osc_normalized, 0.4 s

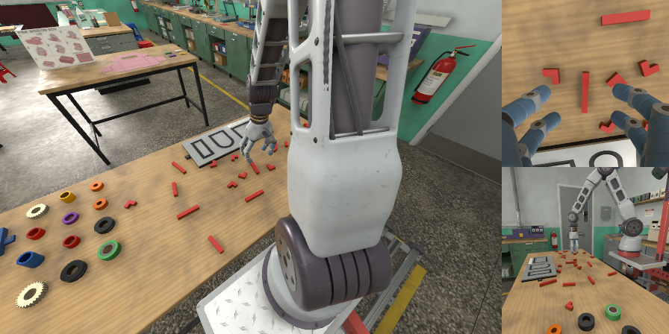R 663 -172 106, 1 1 -100, 14 99 1, 71, tips 18 -48 147, 18 39 147, -18 39 147, -18 -39 147. Base. Head -36 47. Camera 270 143 574, 55 -40 -74, -59 -81 0

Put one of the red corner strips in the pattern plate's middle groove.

[0.005, -0.244, -0.306, -0.001, 0.000, -0.033, 0.27, 0.000, 0.074, 0.000, 0.000, -0.047, 0.000, 0.000, -0.046, 0.000, 0.000, 0.046, 0.000, 0.000, 0.000, 0.000, 0.000, 0.000]
